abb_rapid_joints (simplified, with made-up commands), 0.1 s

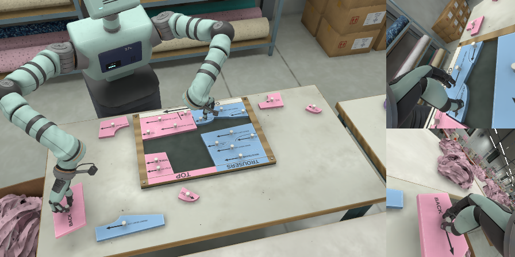R joints 114 71 -104 83 -138 90 -105, 669 -391 70, 6 -2 -100, 51 -86 5, 6, tips 12 27 104, 20 45 106, 6 46 105. L joints 118 52 -102 90 -120 137 -46, 520 211 52, 0 0 -100, 63 -77 0, 38, tips 12 -14 104, 20 -65 105, 5 -65 105. Torso joints 125. Base. Camera 1269 -246 990, -58 30 -76, 47 88 -1
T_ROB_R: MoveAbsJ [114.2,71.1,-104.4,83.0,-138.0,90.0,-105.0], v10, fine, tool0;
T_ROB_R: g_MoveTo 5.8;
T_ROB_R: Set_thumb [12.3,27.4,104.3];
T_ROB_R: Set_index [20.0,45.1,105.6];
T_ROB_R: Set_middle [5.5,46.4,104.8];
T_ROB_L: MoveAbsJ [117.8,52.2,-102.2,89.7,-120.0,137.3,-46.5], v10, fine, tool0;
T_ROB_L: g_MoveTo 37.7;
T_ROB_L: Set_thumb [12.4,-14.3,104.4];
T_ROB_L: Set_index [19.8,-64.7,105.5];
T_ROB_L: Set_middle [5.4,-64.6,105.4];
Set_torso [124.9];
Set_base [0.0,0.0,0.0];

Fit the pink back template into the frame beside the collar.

T_ROB_R: MoveAbsJ [115.2,69.5,-103.1,90.7,-140.4,87.6,-103.1], v400, fine, tool0;
T_ROB_R: g_MoveTo 0.0;
T_ROB_R: Set_thumb [13.5,32.2,102.8];
T_ROB_R: Set_index [18.9,40.3,103.7];
T_ROB_R: Set_middle [5.4,45.9,104.6];
T_ROB_L: MoveAbsJ [120.8,56.3,-107.9,93.3,-124.8,130.3,-59.7], v300, fine, tool0;
T_ROB_L: Set_thumb [12.5,-14.1,104.4];
T_ROB_L: Set_index [19.8,-64.7,105.4];
T_ROB_L: Set_middle [5.4,-65.1,105.3];
Set_base [-0.1,-0.1,0.0];
